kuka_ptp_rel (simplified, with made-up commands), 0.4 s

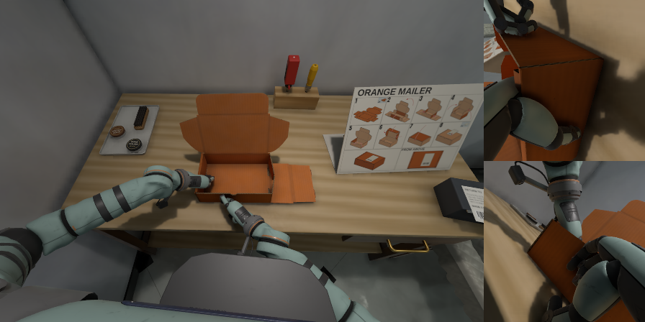R joints 0 10 -48 96 -2 -15 21, 330 85 19, 34 48 -80, 63 51 58, 24, tips 13 15 90, 13 67 92, 5 37 62. L joints 18 48 -46 106 49 -40 -43, 431 178 22, 62 12 -78, -4 99 12, 6, tips 12 -30 104, 17 -49 105, 4 -49 104. Torso joints 288. Base. Head 5 52. Camera 102 6 654, 55 6 -83, 9 -100 -1

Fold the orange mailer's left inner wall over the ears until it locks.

R: PTP_REL {A1 -0.03, A2 -0.07, A3 0.19, A4 -0.67, A5 -0.25, A6 1.49, A7 -0.05}
R: GRIP(27.8)
R: SET_thumb({thumb_x 1.5, thumb_y -0.3, thumb_z -0.6})
L: PTP_REL {A1 0.38, A2 -0.17, A3 -0.15, A4 0.04, A5 -0.10, A6 -1.08, A7 0.15}
L: GRIP(0.0)
